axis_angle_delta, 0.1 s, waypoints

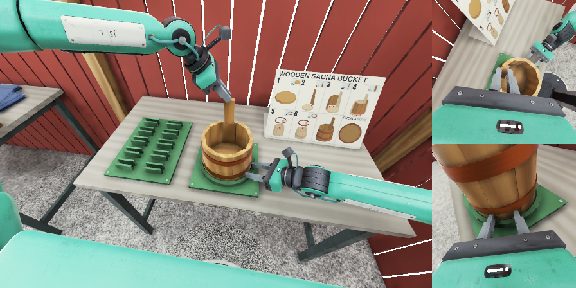R 502 -69 853, 37 80 -47, 90 -43 -1, 44. L 598 47 1098, 21 -55 -81, -97 -21 -10, 12. Base. Camera 135 11 1388, 66 10 -74, 15 -99 0

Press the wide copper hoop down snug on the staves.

right position: -0.1 0.1 0.1; rotation: -0.14 -0.03 -0.99 1.1; gripper: 4.4
left position: -1.4 -0.3 -0.2; rotation: -0.05 0.91 -0.41 2.2; gripper: 5.6
